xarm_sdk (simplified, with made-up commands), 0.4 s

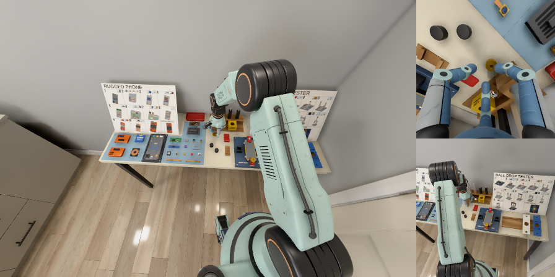R 538 92 49, 0 -1 -100, 100 2 0, 38, tips 0 -27 146, 24 14 147, -23 13 147. Base. Camera 42 202 744, 54 -6 -84, -11 -99 0
arm.set_servo_cartesian([538.5, 92.1, 48.9, -179.8, 0.4, 91.3])
arm.set_gripper_position(227)
arm.move_thumb(0.0, -27.2, 146.3)
arm.move_index(23.6, 13.8, 146.8)
arm.move_middle(-22.9, 13.3, 146.7)
base.move(0.0, 0.0, 0.0)

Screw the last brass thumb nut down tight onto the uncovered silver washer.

arm.set_servo_cartesian([547.4, 100.6, 42.5, -179.9, 0.2, 100.7])
arm.set_gripper_position(229)
arm.move_thumb(0.0, -27.9, 146.4)
arm.move_index(23.6, 13.6, 146.1)
arm.move_middle(-23.1, 13.4, 146.7)
base.move(0.0, -0.2, 0.0)
